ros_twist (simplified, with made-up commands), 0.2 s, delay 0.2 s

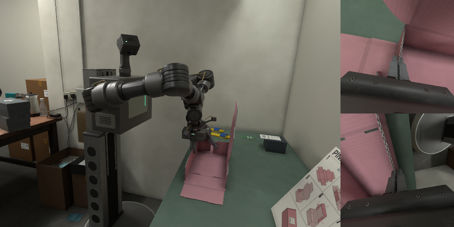R 455 -18 74, -1 15 -99, -100 -5 1, 3. L 548 141 55, 64 4 -77, 5 -100 -1, 2. Base. Camera 663 -970 493, -33 92 -23, 94 34 3

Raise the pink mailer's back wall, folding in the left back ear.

right_twist: {linear: {x: 0.007, y: -0.016, z: -0.002}, angular: {x: -0.02, y: -0.02, z: -0.02}}
right_gripper: {position: 0.061}
left_twist: {linear: {x: 0.000, y: 0.000, z: -0.003}, angular: {x: 0.00, y: 0.00, z: 0.00}}
left_gripper: {position: 0.000}
cmd_vel: {linear: {x: 0.000, y: 0.000}, angular: {z: 0.00}}
